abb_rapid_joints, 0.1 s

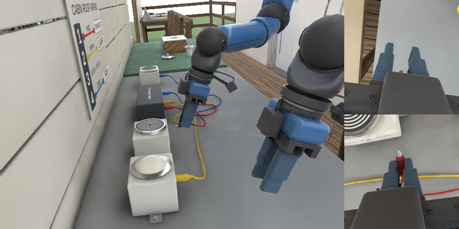R joints -41 21 72 -13 -78 41, 524 98 62, 34 0 -94, 1 -100 1, 11. L joints 37 -2 108 12 -90 -35, 429 421 98, 34 0 -94, 1 -100 0, 26. Torso joints 803. Base. Camera 590 772 383, -4 -91 -40, -99 8 -8
T_ROB_R: MoveAbsJ [-40.5,21.0,72.0,-13.3,-78.0,41.1], vmax, fine, tool0;
T_ROB_R: g_MoveTo 11.1;
T_ROB_L: MoveAbsJ [36.9,-1.7,108.2,11.5,-90.4,-34.6], vmax, fine, tool0;
T_ROB_L: g_MoveTo 26.1;
Set_torso [803.1];
Set_base [0.0,0.0,0.0];

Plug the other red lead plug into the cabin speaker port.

T_ROB_R: MoveAbsJ [-42.4,24.9,65.0,-14.0,-75.3,43.7], vmax, fine, tool0;
T_ROB_R: g_MoveTo 0.0;
T_ROB_L: MoveAbsJ [37.0,-1.6,108.1,11.6,-90.3,-34.6], vmax, fine, tool0;
Set_base [0.1,0.0,0.0];
